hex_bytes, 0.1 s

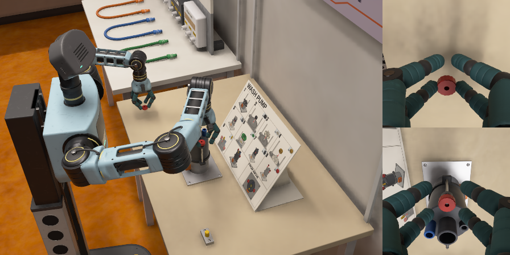R -1 1073 1277, 0 100 0, -95 0 -31, 30, tips 19 -23 131, 19 23 131, -19 23 131, -19 -23 131. L -262 1217 1705, 0 100 0, 95 0 31, 6, tips 19 13 129, 19 -10 128, -19 -17 131, -19 19 131. Base. Camera 1277, -3 62 78, 100 4 0

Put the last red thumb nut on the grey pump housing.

8008017F9800800800BB480080080080080080080080080080080080076584C7B08028007CFF16800800800800800800800800800800800800800800800
